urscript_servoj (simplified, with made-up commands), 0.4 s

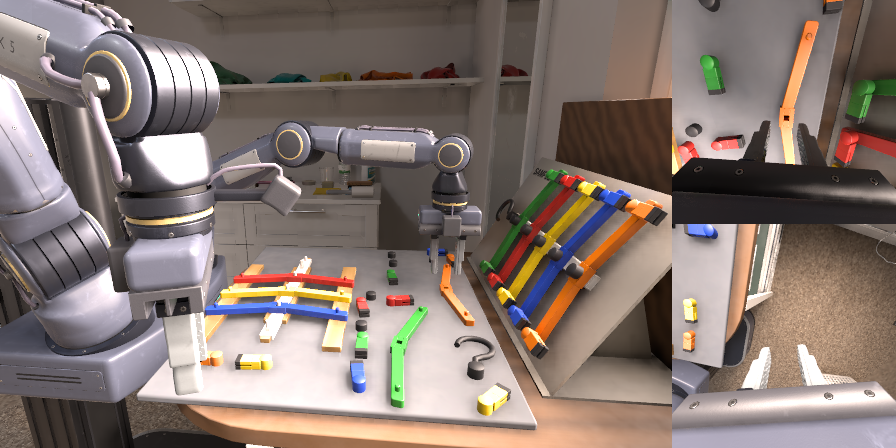R joints 33 7 10 94 -21 72 -37, 381 -429 984, 0 0 -100, 34 -94 0, 34. L joints -21 74 -18 24 -3 88 105, 667 44 889, 0 1 -100, 100 -1 0, 34. Torso joints 448. Base. Camera 544 -708 1190, -12 95 -27, 99 12 -2
right: servoj([0.5751, 0.1272, 0.1791, 1.6415, -0.3629, 1.2526, -0.6525])
right: rq_move(177)
left: servoj([-0.3622, 1.2901, -0.3111, 0.4263, -0.0438, 1.5315, 1.8241])
left: rq_move(177)
set_torso([0.448])
set_base([0.000, 0.000, 0.0000])

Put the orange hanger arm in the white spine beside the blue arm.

left: servoj([-0.3520, 1.3147, -0.3116, 0.3747, -0.0413, 1.5593, 1.8351])
